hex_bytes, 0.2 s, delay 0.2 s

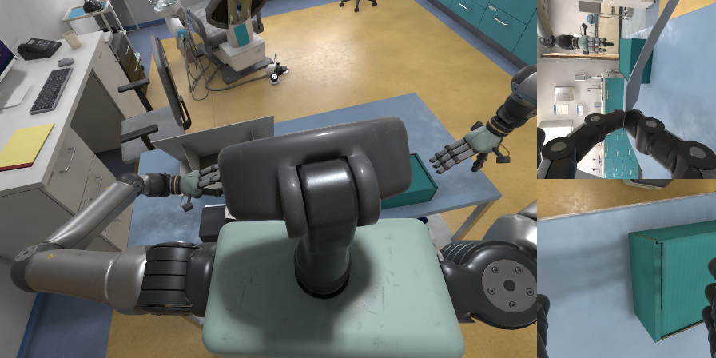R 495 759 587, -36 93 -5, -92 -37 -11, 126, tips 0 -76 145, 23 74 147, 0 74 147, -23 74 147. L -217 709 540, 98 21 3, -21 98 -1, 0, tips 0 6 145, 23 -89 140, 0 -7 146, -23 -79 145. Base. Camera 893, -10 78 61, 99 13 0

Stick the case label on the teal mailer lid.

80F79B8E28008008000008008008008008008008008008008008008007A679B9BC8067FE7F2FFC800800800800800800800800800800800800800800800
